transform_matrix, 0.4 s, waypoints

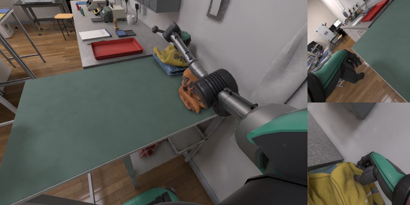R 729 -501 978, 22 -36 -90, 50 -76 43, 21, tips 15 28 125, 21 64 125, 4 64 125, -12 64 121, -27 65 109. L 498 331 978, 16 -6 -98, -93 32 -17, 27, tips 15 -26 125, 21 -67 125, 4 -68 125, -13 -68 121, -28 -70 109. Base. Head -25 42. Camera 125 -35 1303, 59 -31 -74, -42 -91 5
right matrix: 0.838 0.497 0.225 0.729 0.545 -0.756 -0.363 -0.501 -0.010 0.427 -0.904 0.978; gripper: 0.021; thumb: 0.015 0.028 0.125; index: 0.021 0.064 0.125; middle: 0.004 0.064 0.125; ring: -0.012 0.064 0.121; little: -0.027 0.065 0.109
left matrix: -0.329 -0.930 0.163 0.498 -0.944 0.323 -0.061 0.331 0.004 -0.174 -0.985 0.978; gripper: 0.027; thumb: 0.015 -0.026 0.125; index: 0.021 -0.067 0.125; middle: 0.004 -0.068 0.125; ring: -0.013 -0.068 0.121; little: -0.028 -0.070 0.109
base: 0.000 0.000 0.000
head: -0.435 0.734

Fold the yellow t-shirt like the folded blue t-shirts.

right matrix: 0.838 0.508 0.199 0.726 0.545 -0.773 -0.323 -0.495 -0.011 0.379 -0.925 1.002; thumb: 0.015 0.030 0.124; index: 0.021 0.063 0.125; ring: -0.012 0.061 0.121; little: -0.028 0.062 0.109
left thumb: 0.015 -0.025 0.125; ring: -0.013 -0.067 0.121; little: -0.027 -0.069 0.109
